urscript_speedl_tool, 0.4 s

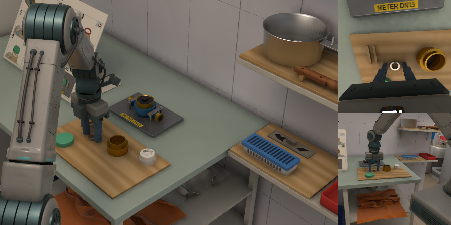R -202 963 1282, 1 100 0, 71 -1 -70, 42. Base. Camera 1786, 1 57 82, 100 -2 0

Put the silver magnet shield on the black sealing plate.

speedl(in_tool([-0.001, 0.001, -0.001, 0.00, 0.00, 0.00]), a=5)
rq_move(209)
set_base([0.000, 0.000, 0.000])
